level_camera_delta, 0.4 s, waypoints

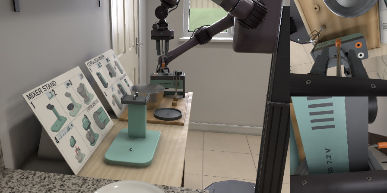R 119 428 1610, 3 0 -100, -3 -100 0, 70. L 92 261 1553, 4 100 0, -86 4 51, 35. Base. Camera 530, 0 31 95, 100 0 0

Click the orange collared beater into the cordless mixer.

R501502501501500500490 L463511554502528501465 B500500500
